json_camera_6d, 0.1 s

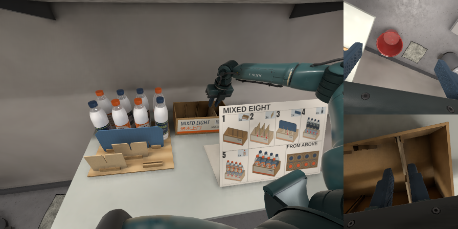R 218 -54 680, -3 59 81, 99 -6 8, 23. L -457 147 113, 0 78 63, -93 23 -28, 110. Base. Head -21 39. Camera 514, 0 -78 -63
{"right": {"position": [0.218, -0.054, 0.680], "rotation": [-0.100, -0.808, 0.580, 0.995, -0.064, 0.082], "gripper": 0.023}, "left": {"position": [-0.457, 0.147, 0.113], "rotation": [0.362, 0.583, -0.727, -0.932, 0.227, -0.282], "gripper": 0.110}, "base": [0.000, 0.000, 0.000], "head": [-0.370, 0.676]}

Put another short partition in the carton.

{"right": {"position": [0.197, -0.059, 0.651], "rotation": [-0.224, -0.795, 0.564, 0.972, -0.145, 0.183], "gripper": 0.036}, "left": {"position": [-0.457, 0.147, 0.113], "rotation": [0.362, 0.583, -0.727, -0.932, 0.226, -0.282], "gripper": 0.110}, "base": [0.000, 0.000, 0.000], "head": [-0.370, 0.676]}
